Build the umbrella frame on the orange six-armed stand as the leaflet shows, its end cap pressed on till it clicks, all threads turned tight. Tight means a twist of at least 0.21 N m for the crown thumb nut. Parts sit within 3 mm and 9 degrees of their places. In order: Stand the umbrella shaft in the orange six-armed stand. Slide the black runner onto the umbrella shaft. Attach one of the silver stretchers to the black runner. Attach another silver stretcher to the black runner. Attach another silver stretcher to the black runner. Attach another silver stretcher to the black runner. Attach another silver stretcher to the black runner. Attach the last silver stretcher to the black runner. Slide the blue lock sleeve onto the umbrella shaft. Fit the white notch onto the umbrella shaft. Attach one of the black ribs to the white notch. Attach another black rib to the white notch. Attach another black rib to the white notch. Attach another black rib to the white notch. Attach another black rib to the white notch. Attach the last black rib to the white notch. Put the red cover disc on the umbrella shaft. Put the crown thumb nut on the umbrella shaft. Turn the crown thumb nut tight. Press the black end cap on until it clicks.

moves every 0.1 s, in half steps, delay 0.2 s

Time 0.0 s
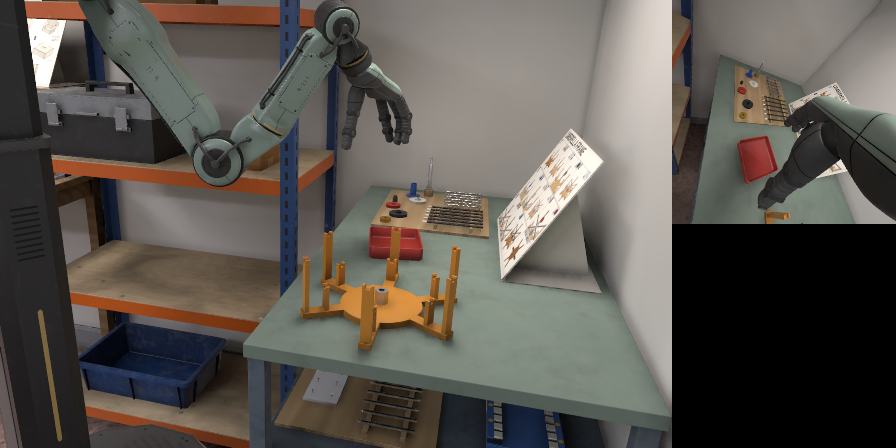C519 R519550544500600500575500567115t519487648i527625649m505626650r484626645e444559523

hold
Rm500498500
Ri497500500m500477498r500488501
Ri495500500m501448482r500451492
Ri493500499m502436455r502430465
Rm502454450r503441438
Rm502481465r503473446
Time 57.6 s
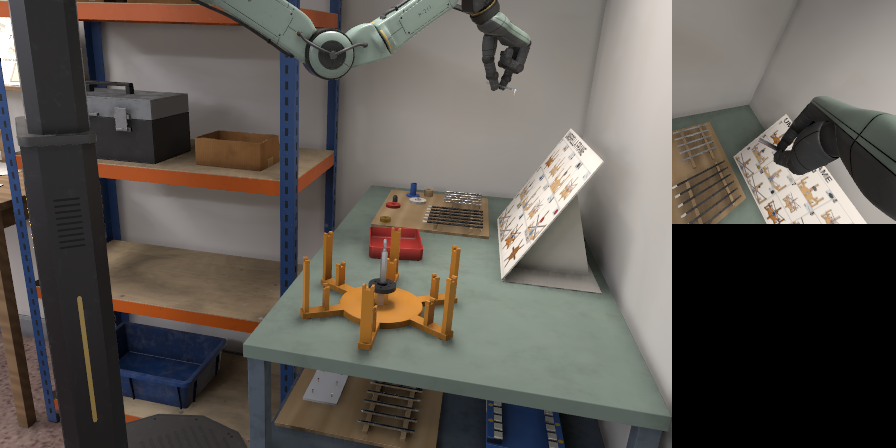C519 R598525584502600507598496519000t520547648i522567650m508554576r487552567e494510553

R517544394498550502500
R515542394496552500500
R509544398496552500500
R503544398498550502500
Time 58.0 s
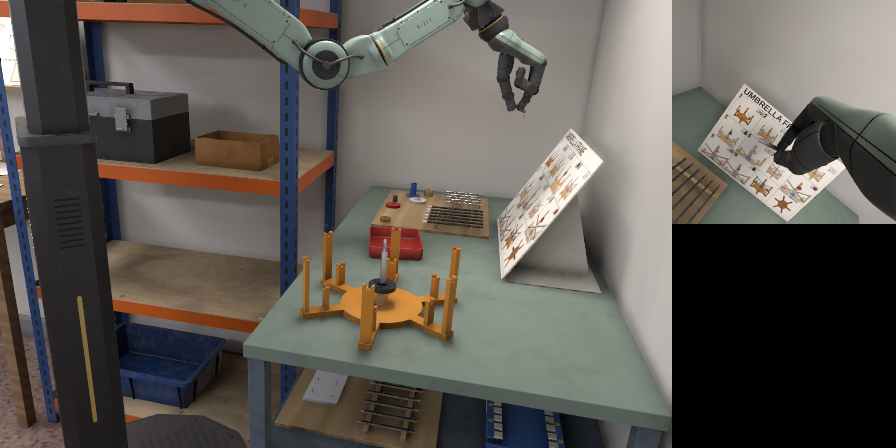C519 R602533563503600506599498485000t520547648i522567650m508554576r487552567e492513548

R497544398498550502500
R491544398496552500500
R483544403496552500500
R477544405496550502500
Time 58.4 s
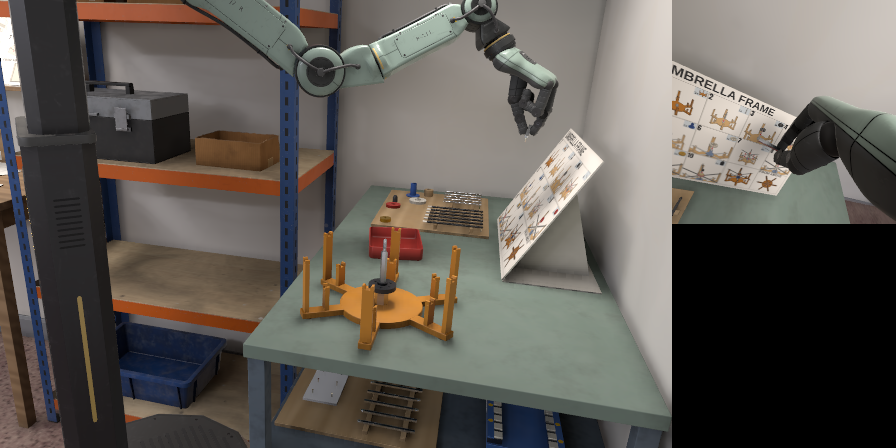C519 R601544538505600504583498444000t520547648i522567650m508554576r487552567e490517542

R471544409496550502500
R467544411496552502500
R463542413496552502500
R456542419496550502500
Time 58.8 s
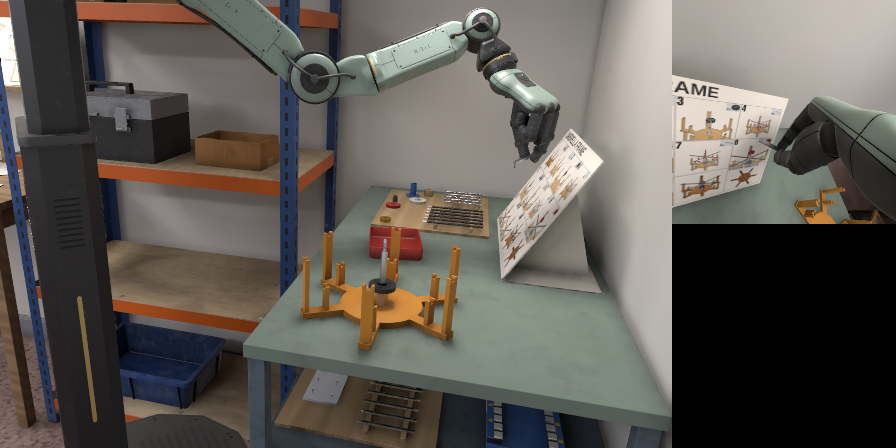C519 R596552520505600501559498419000t520547648i522567650m508554576r487552567e489519539

R450542420496550502500
R444542424498550502500
R440542426498552502500
R438542430496552502500
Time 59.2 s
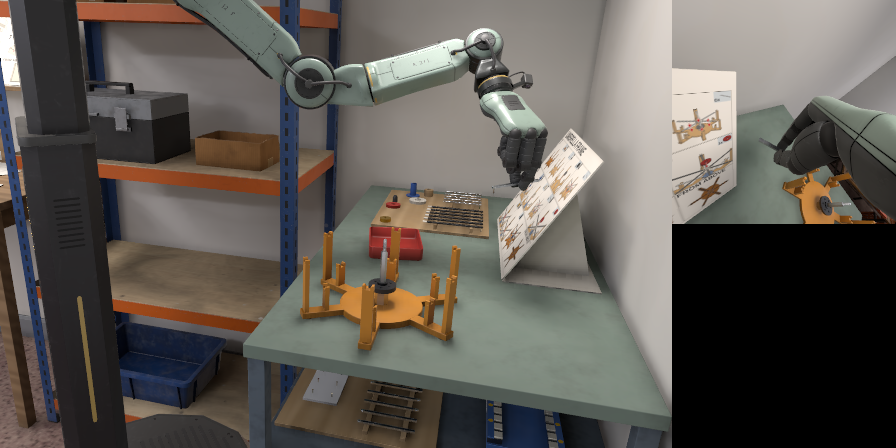C519 R585561501504600497524496403000t520547648i522567650m508554576r487552567e487521534

R432542432496552502500
R428542436498550504500
R424544438498550504500
R424544442498552502500
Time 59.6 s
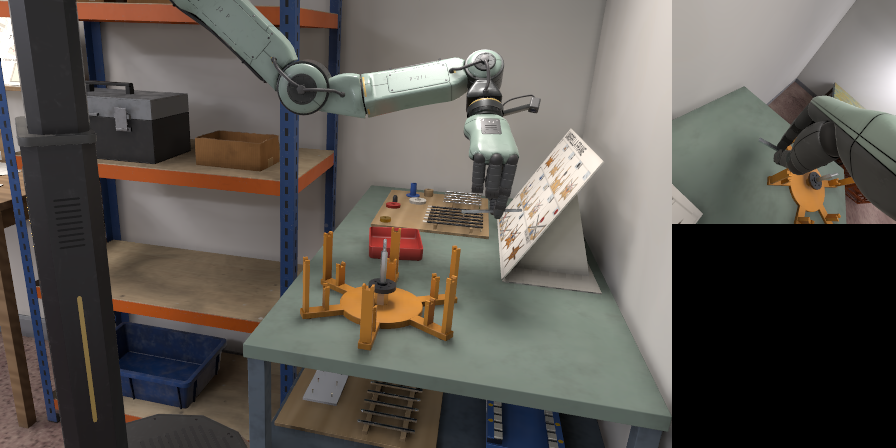C519 R569572484502600494480495402000t520547648i522567650m508554576r487552567e484524528

R420546443498552502500
R418548447498550504500
R421548454498546504500
R427546460498542502500
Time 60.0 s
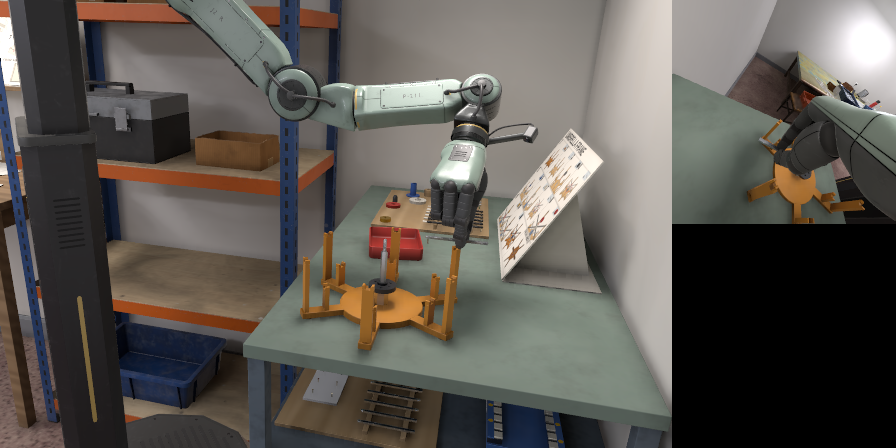C519 R551582472499600492444493418000t520547648i522567650m508554576r487552567e481526521

R439548470500534502500
R453546479500524502500
R472540487500514502500
R488532496500506502500
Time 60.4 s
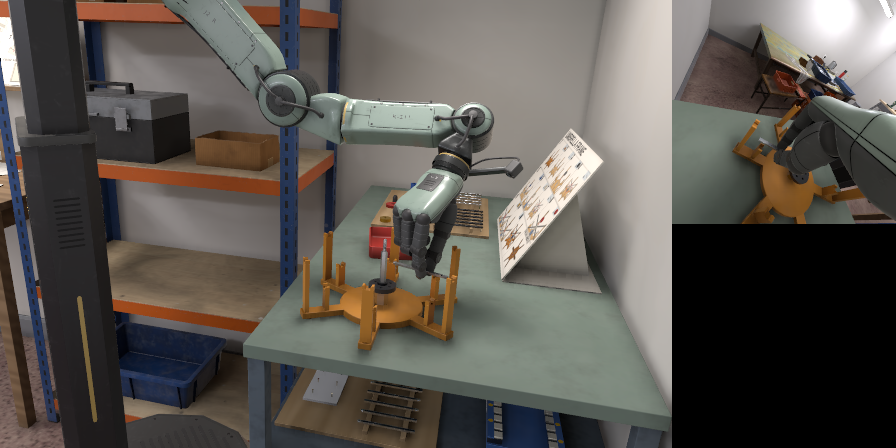C519 R537593465496600492424492435000t520547648i522567650m508554576r487552567e477528516

R498516500
R500506500
hold
hold
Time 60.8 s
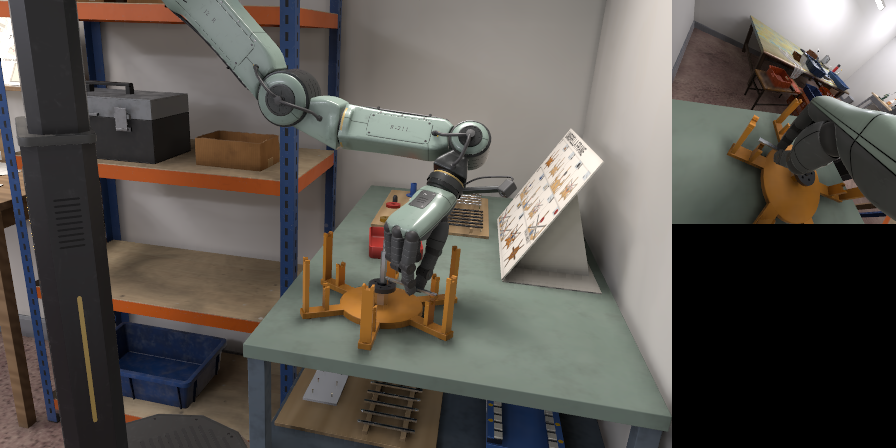C519 R535597464495600492422491437000t520547648i522567650m508554576r487552567e478527515

Rt502511497
hold
hold
R504502502
R508504502498498498500
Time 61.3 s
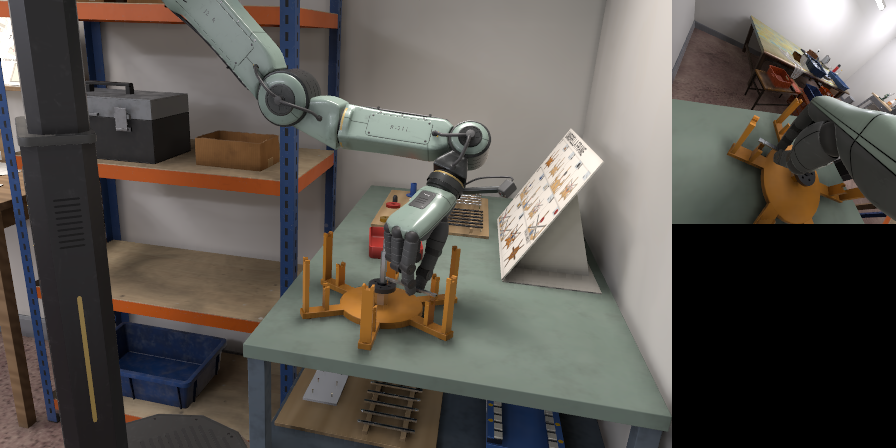C519 R535597464495600492423491437000t520546649i522567650m508554576r487552567e478527515

R506504500
R502504500
R500504500
R500504500
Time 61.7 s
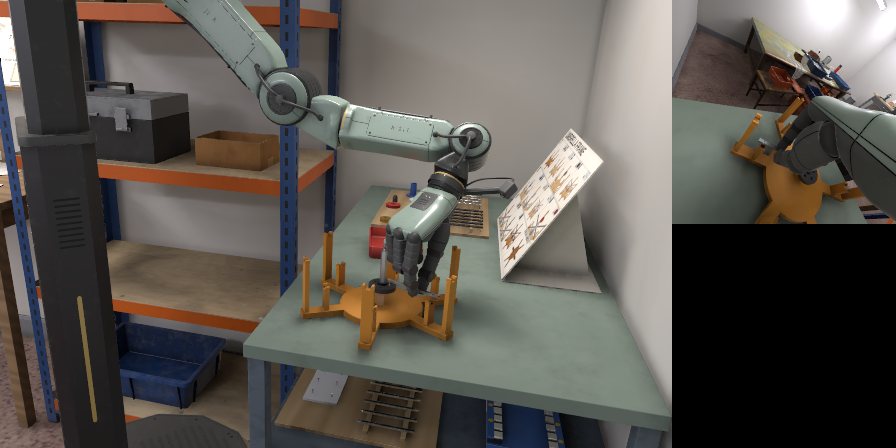C519 R536598464496600491423491437000t520546649i522567650m508554576r487552567e479527516

R502502500
R502500498
R500500498
R498500498
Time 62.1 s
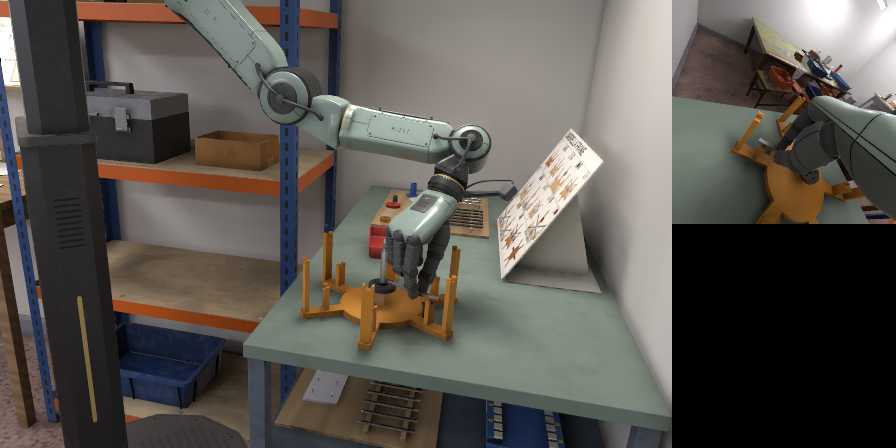C519 R537599464496600491423492437000t520546649i522567650m508554576r487552567e479526516

hold
R498500500
R498500502
R500500504
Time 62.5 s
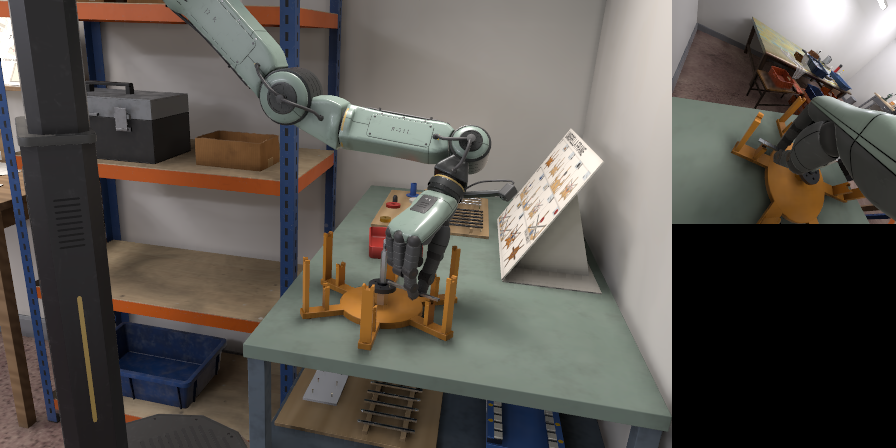C519 R536599464496600491423492437000t520546649i522567650m508554576r487552567e479526515

R502500504
R504500504
hold
R502498498
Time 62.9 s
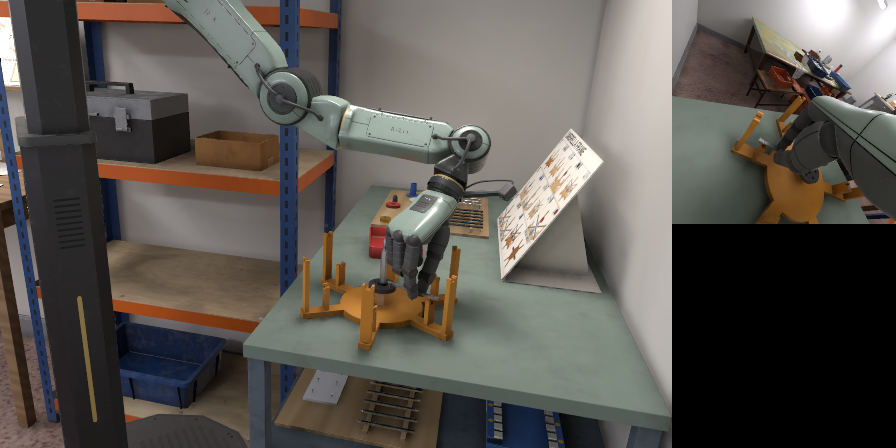C519 R537599464496600491423492437000t520546649i522567650m508554576r487552567e479526516

R500500498
R498502498
hold
R498500500
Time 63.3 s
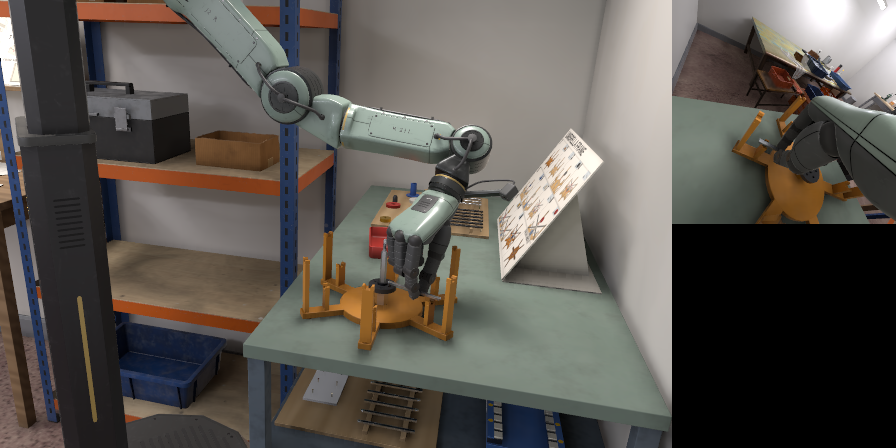C519 R537599464496600491423492437000t520546649i522567650m508554576r487552567e479526516

hold
hold
hold
hold
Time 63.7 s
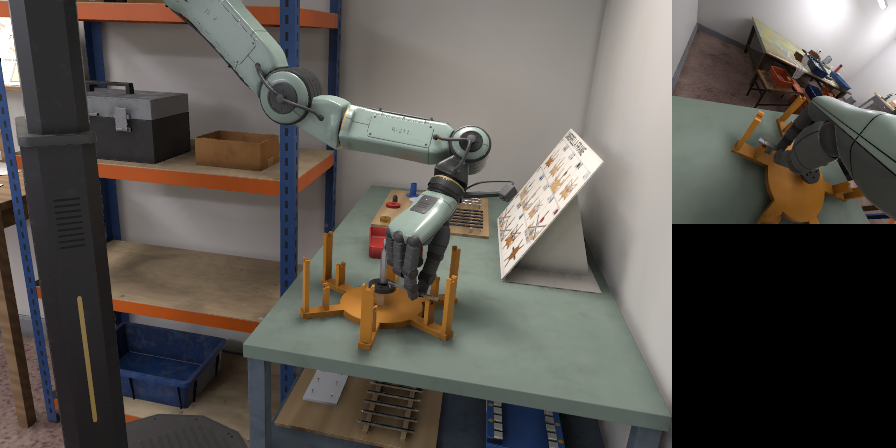C519 R537599464496600491423492437000t520546649i522567650m508554576r487552567e479526516

hold
R500504500
R500506500
R500506500
R500506500
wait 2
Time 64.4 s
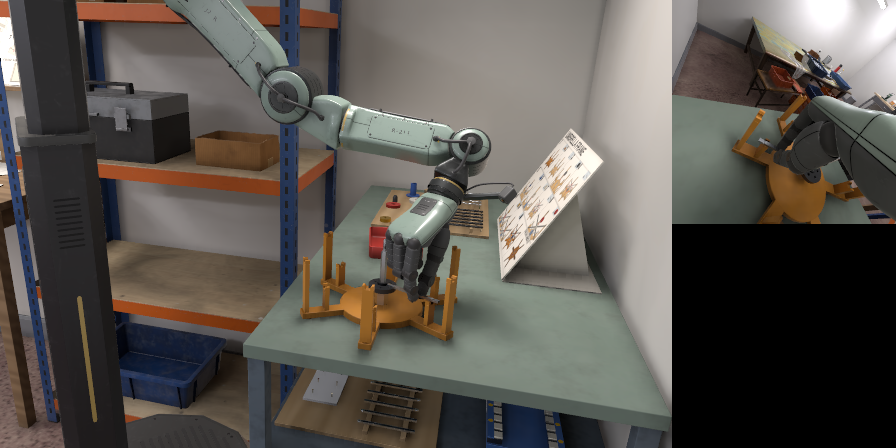C519 R537601464496600491423492437000t520546649i522567650m508554576r487552567e479526515

hold
Rt501506498i501494498
Rt499500500i500499500
Rt500499500i500501500
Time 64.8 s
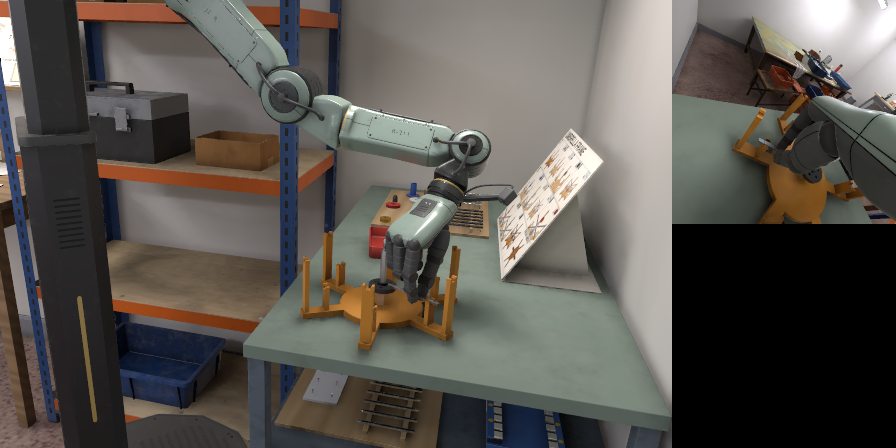C519 R537601464496600491423492437000t520546649i522567650m508554576r487552567e480526515

hold
Rt501499500i500501500
hold
Rt500497500i499503500
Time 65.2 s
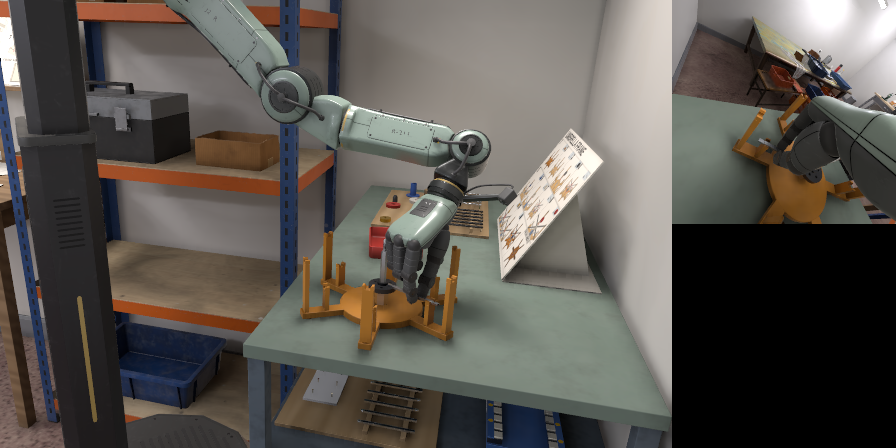C519 R537601464496600491423492437000t520545649i522569650m508554576r487552567e479526515

hold
Rm500500501r500500501
Rt500498500m500501504r500498505
Rm500498508r500499506
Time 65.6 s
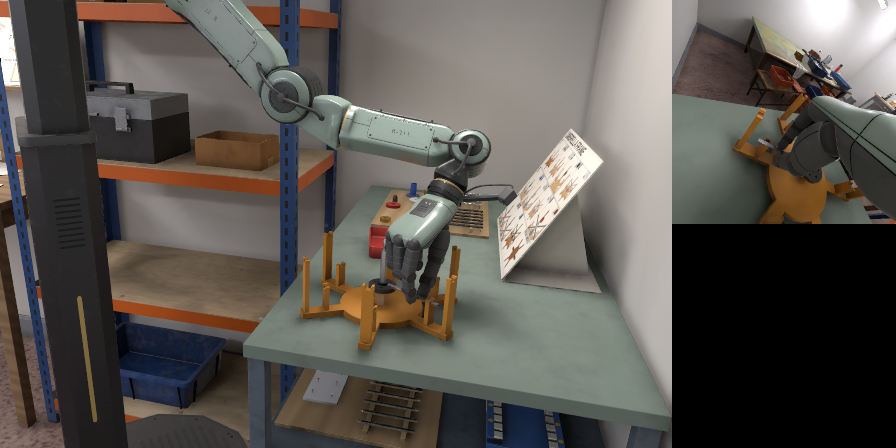C519 R537601464496600491423492437002t520542649i521571650m508554576r487552567e479526515

Rm500498509r500499506
Rm500499507r500499506
Rm500501504r500498505
Rm500500503r500498504
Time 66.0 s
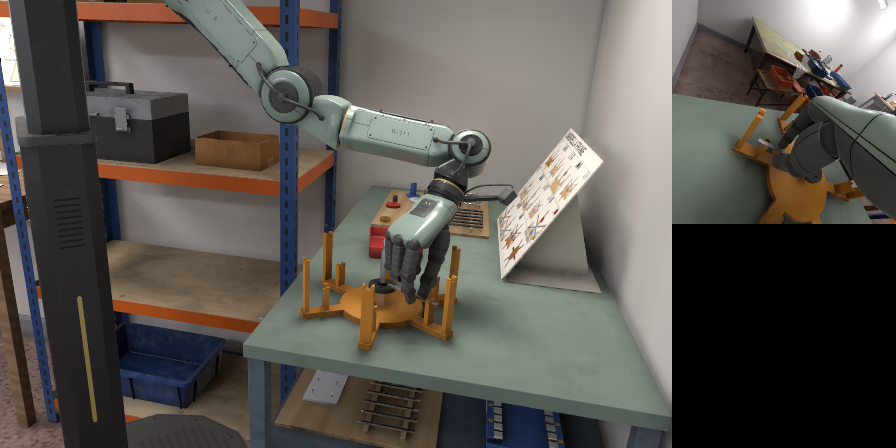C519 R537601464496600491423492437003t520540649i521572650m508552585r487550574e479526515

R500488500t500502500i500499500m500500503r500499503
R500468500t500507498i501494498m500499501r500500501
R504454502502494502500t499502500i500499500m500500501r500500501
R510448506504484502500t500504499i501497499r500500499
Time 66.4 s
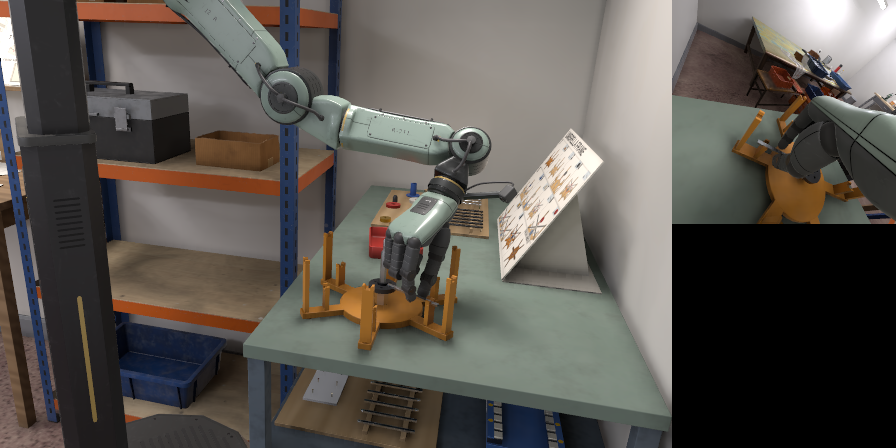C519 R537599464496600491423492437001t520541649i521571650m508553589r487548579e479526515

R518450513504474504500t501508498i501492498m500500497r500501497
R525456519504462506500t500499500i500501500m500500501r500500501
R529462525504454508500t500501500i500501500m500500501r500500501
R531468531504450508500t499495501i499504501
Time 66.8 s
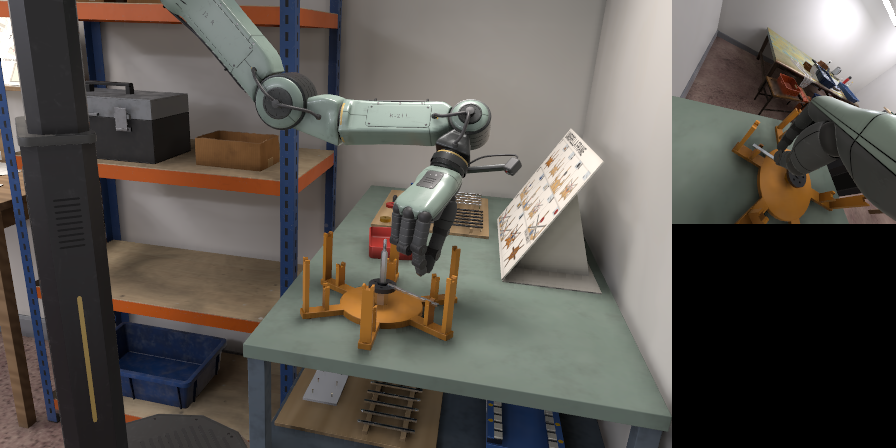C519 R541586467495600494437492423000t520548647i522565649m508552588r487549578e476530519

R531470537504450508500
R529474539504450508500t500497501
R531478543502450508500i500501501
R531480547502450508500
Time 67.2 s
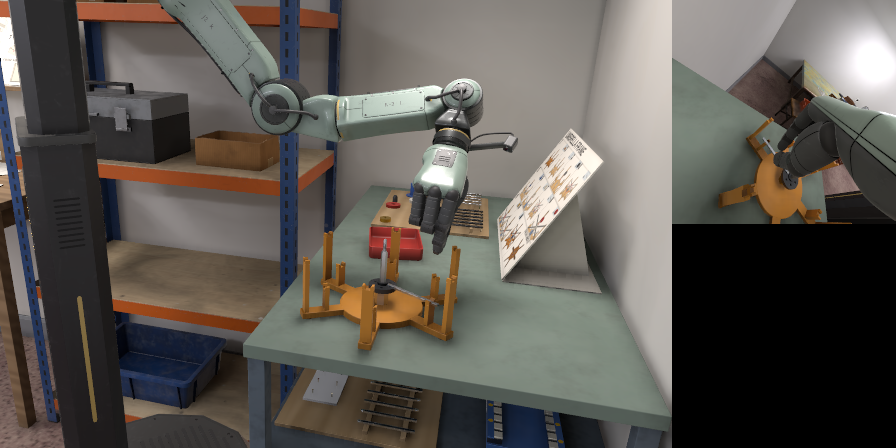C519 R547580474490599494472492404000t519543648i522569650m508553590r487548579e473533524

R529484549500450508500
R528484553500450508500
R526486557498450508500
R526488561498450506500
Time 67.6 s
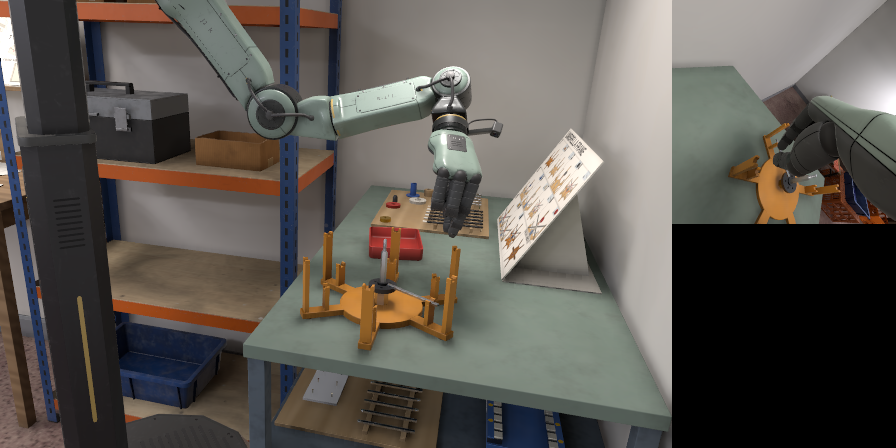C519 R553576483487599490506491401000t519543649i522570650m508553590r487548579e470535528

R524490565498450506500
R524490567496450506500
R524490571496450504500
R522494575496450504500
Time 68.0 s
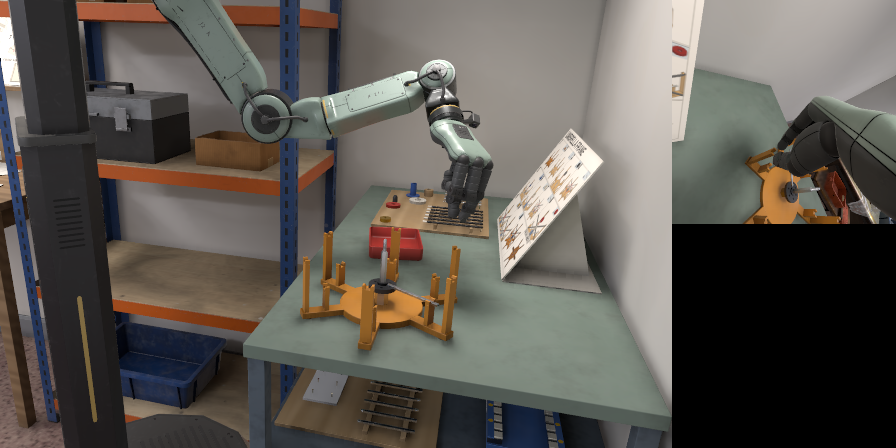C519 R560573499486597481549490413000t519543649i522570650m508553590r487548579e465539535

R522494577496450504500
R522496581494450504500
R521496585494450504500
R519496589494450502500
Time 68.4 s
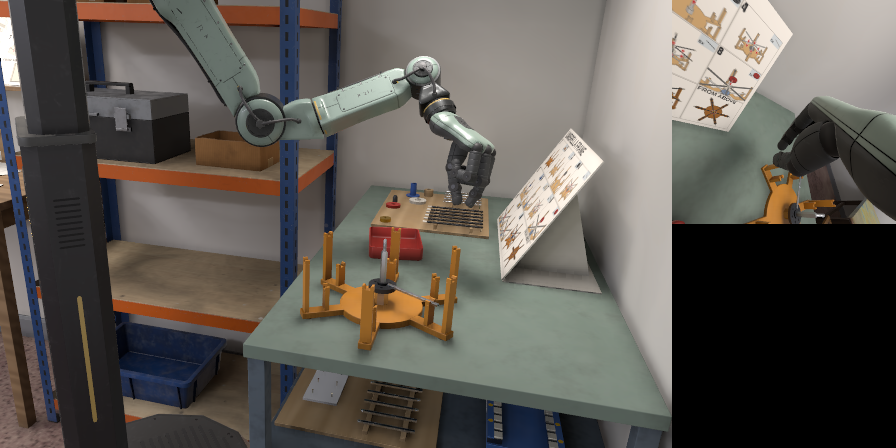C519 R565571513491596474575490435000t519543649i522570650m508553590r487548579e462541538

R519498591494450502500
R519500595494450502500
R519498599494450500500
R517498601494450498500
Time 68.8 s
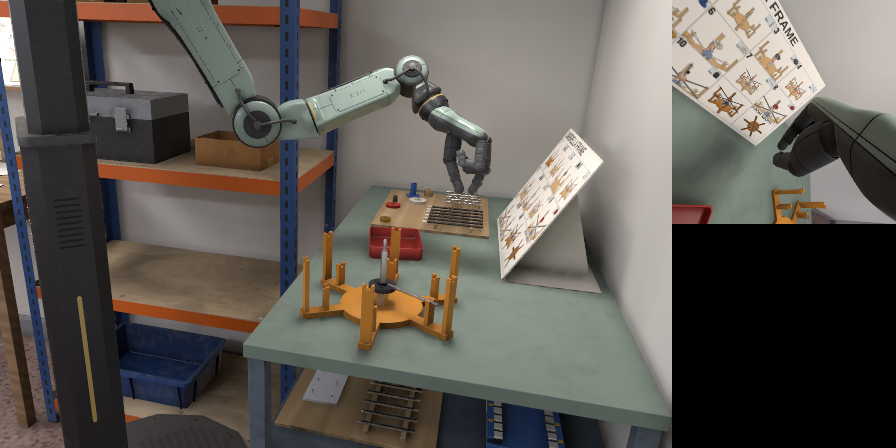C519 R570571536501594465596489474000t519543649i522570650m508553590r487548579e458543544

R517500605494450498500
R517500607494450498500
R519500609492450496500
R519500611492450496500
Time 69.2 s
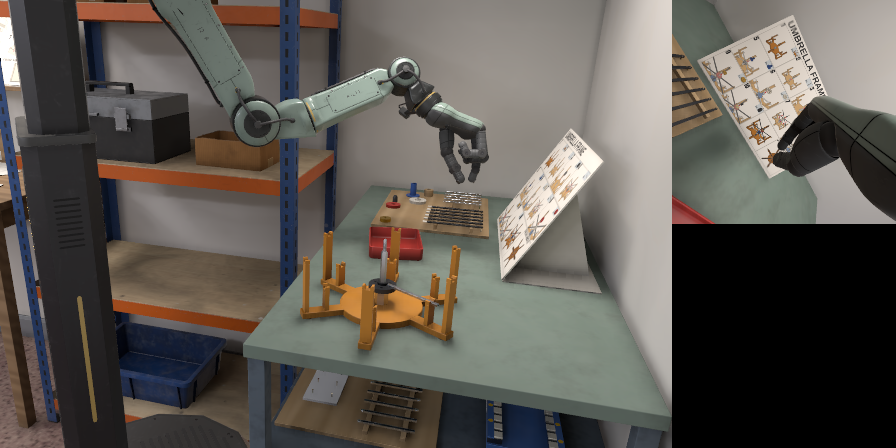C519 R575570556514592462599488508000t519543649i522570650m508553590r487548579e457543548

R519500613494450496500
R518502615494448494500
R518502617494448492500
R518500617494450492500
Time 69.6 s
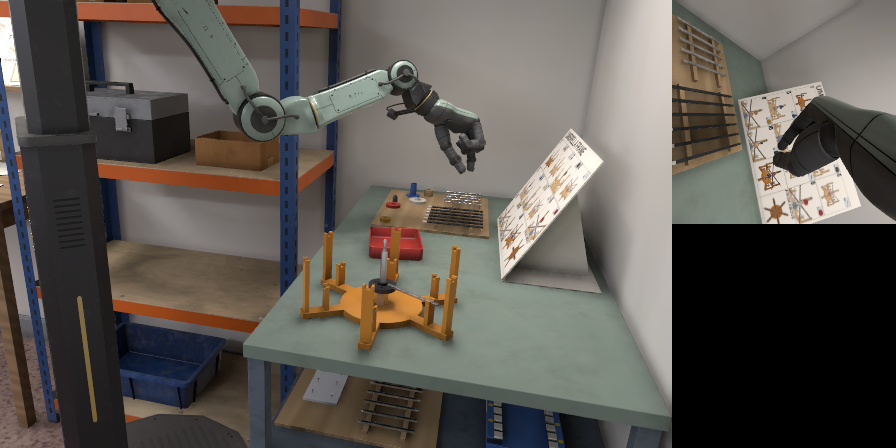C519 R580570584534588465585487551000t519543649i522570650m508553590r487548579e459541554

R520500619494450492500
R520500617494450490500
R521500611496454488500
R521500599496458488500
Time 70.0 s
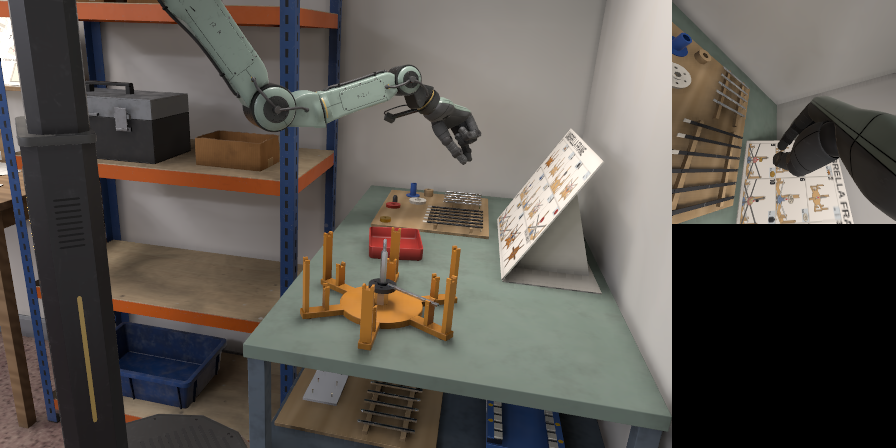C519 R586570611551583476559487580000t519543649i522570650m508553590r487548579e465535561

R517500583498464490500
R514502562500472492500
R511504544500478494500
R507508528500486496500
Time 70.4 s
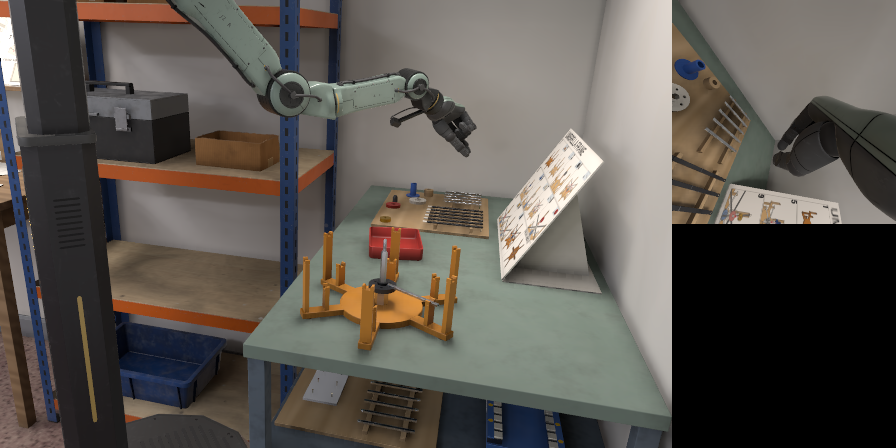C519 R590570630562577488534486593000t519543649i522570650m508553590r487548579e472528567

R506506514500492498500
R502504506
hold
hold
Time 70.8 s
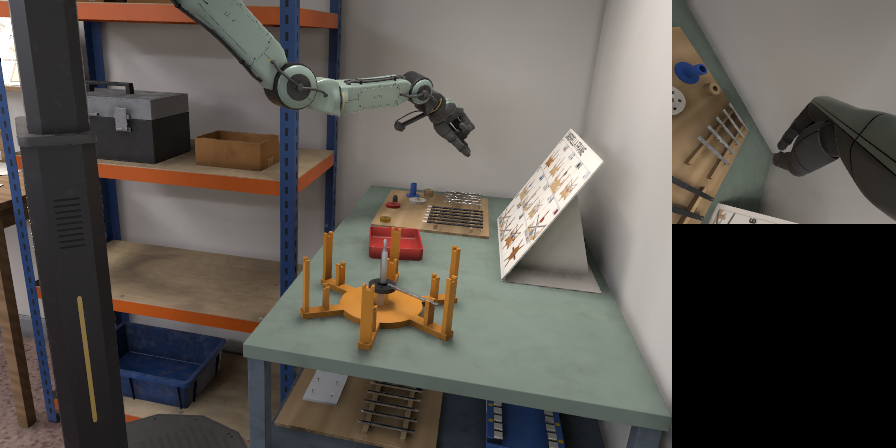C519 R592571635565576492527487595000t520543649i522570650m508553590r487548579e474526568

hold
R500504498
R500514500e500516498
R500528500e500532500
R500540500e500542500
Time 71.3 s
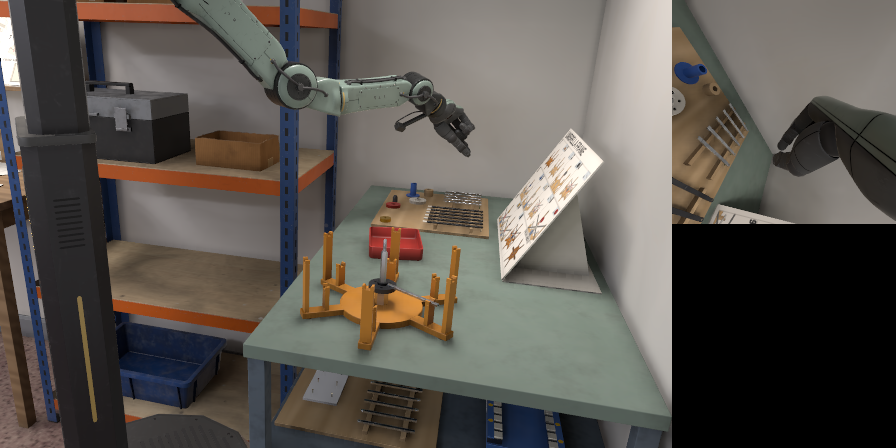C519 R592572635565576493527486595000t519543649i522570650m508553590r487548579e474527568

R500548500e500542500
R500552500e500540500
R500544500e500540500
R500540500e500542500
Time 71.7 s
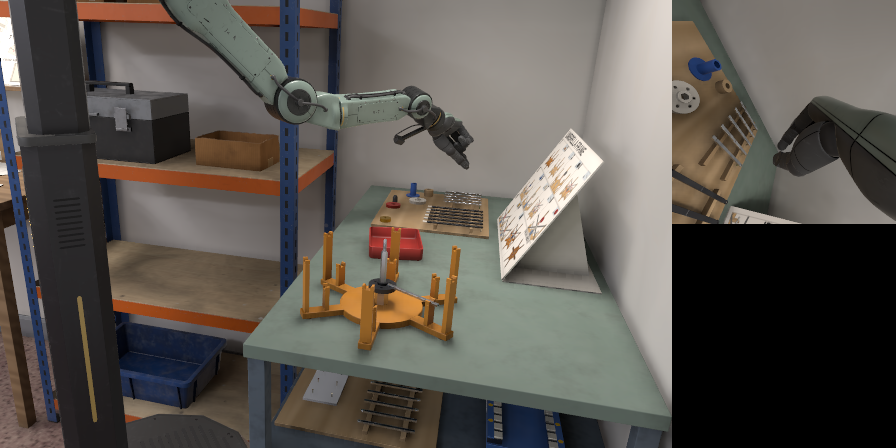C519 R592581635564576493527486595000t520543649i522570650m508553590r487548579e474534568

R500538500e500542500
R500540500e500542500
R500540500e500542500
R500542500e500542500
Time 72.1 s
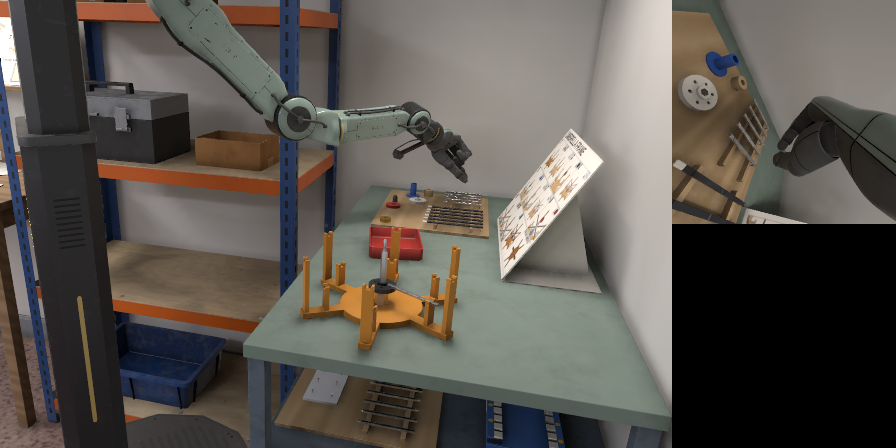C519 R592591635565576493527486595000t520543649i522570650m508553590r487548579e474543568

R500538500e500542500
R500528500e500542500
R500516500e500528500
Re500508500
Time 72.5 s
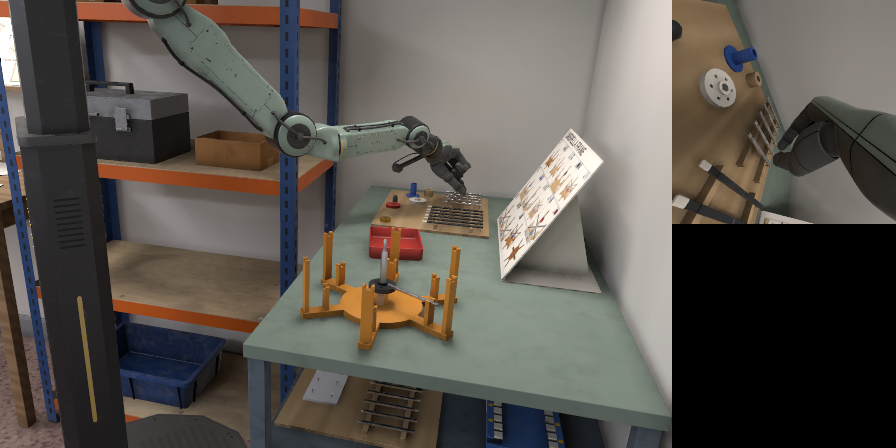C519 R592600635565576493527486595000t520543649i522570650m508553590r487548579e474555568

R500498500
hold
hold
hold
